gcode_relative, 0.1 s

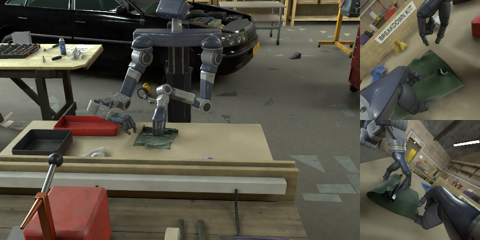R 489 -224 880, 9 46 -88, 22 85 47, 10, tips 15 29 124, 16 65 125, 6 43 74, -10 40 66, -21 39 60. L 405 -95 840, 3 -1 -100, -99 14 -3, 56, tips 15 -12 124, 21 -83 125, 4 -83 125, -12 -81 122, -28 -79 109. Base. Camera 2168 138 1744, -90 -5 -43, -5 100 -1

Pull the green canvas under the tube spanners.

T1 G91 G1 X-1.5 Y1.6 Z-1.5 A0.9 B-0.6 C1.5 S9.7
T2 G91 G1 X0.0 Y0.0 Z0.0 A0.0 B0.0 C0.0 S41.7
